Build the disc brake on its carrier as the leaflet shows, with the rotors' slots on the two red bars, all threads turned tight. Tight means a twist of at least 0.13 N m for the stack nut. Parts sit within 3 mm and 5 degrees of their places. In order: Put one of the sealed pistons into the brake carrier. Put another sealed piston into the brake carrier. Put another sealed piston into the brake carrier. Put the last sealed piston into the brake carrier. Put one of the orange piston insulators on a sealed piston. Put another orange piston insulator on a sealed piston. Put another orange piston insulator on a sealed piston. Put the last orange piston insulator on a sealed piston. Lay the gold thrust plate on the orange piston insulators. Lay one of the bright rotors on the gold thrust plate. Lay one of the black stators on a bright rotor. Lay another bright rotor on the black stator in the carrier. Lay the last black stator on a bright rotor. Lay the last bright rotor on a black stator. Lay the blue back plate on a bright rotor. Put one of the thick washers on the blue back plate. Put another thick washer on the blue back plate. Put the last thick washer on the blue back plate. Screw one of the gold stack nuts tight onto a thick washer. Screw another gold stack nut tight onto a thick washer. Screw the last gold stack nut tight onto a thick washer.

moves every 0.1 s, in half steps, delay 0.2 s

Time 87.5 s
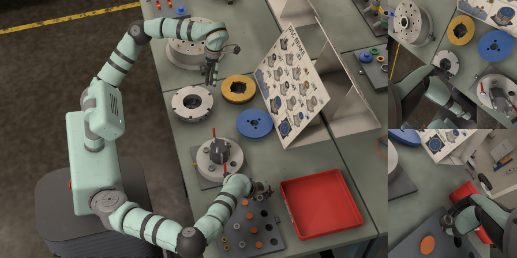C553 R529904477500600500592500539027t513520604i517560605m503560605e471838406 L490847566490569428519431431081t513511603i518411604m503410605e426809598

hold
Rm500501500
hold
Rt500502500i500498500m500496499
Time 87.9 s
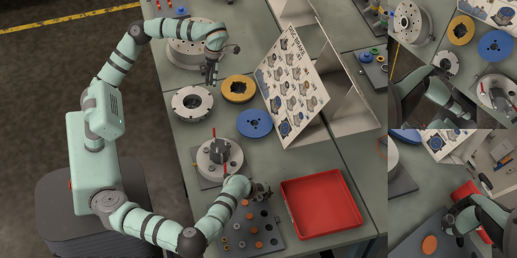C553 R529905477500600500592499539028t513519604i518560605m503560606e471839406 L490847566490569428519431431081t513511603i518411604m503410605e426809598

R498496499500498500500t500504501i500495500m500495500
R498496499500496500500m500495500
R498498499500494500500t500504500i500495500m500496500
R497498500500494500500t500502500i500499500m500499500
R497498500500494500500t500506498i500497499m500499499
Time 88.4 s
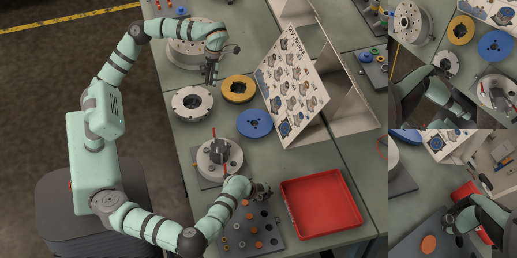C553 R529905477500600500591500540022t513522605i518556605m503556605e471839406 L490847566490569428519431431081t513511603i518411604m503410605e426809598

R497496500500496500500t501510497i500494498m500498499
R497492500t501510497m500497499
R497486500500498500500i500493498m500496499
R497476500
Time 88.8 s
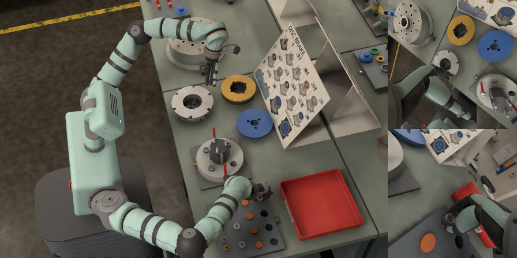C553 R529905477500600500590500544018t513524604i518555605m503555605e471839406 L490847566490569428519431431081t513511603i518411604m503410605e426809598

R497466500
R496458502
R493450508500498500500
R486444519498494499500
